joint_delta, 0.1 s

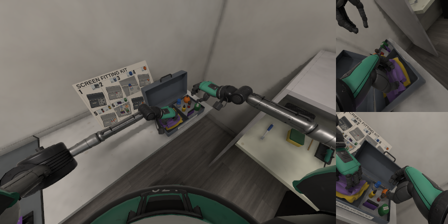R joints 33 62 -46 108 64 -24 0, 535 -178 195, 36 26 -90, 72 54 45, 27, tips 15 26 124, 21 68 125, 4 68 125, -13 68 122, -28 70 109. L joints 40 25 -64 88 45 -41 -14, 485 -35 49, 21 -5 -98, -43 89 -14, 41, tips 15 -19 124, 21 -75 125, 4 -75 125, -13 -76 122, -28 -78 109. Torso joints 351. Base. Camera 93 -4 604, 64 -3 -77, -5 -100 0

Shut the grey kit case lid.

R500500500500500500500499t500500500i500500500m500500500r500500500l500500500 L489498499515476495520500t500500500i500500500m500500500r500500500l500500500 B500500500
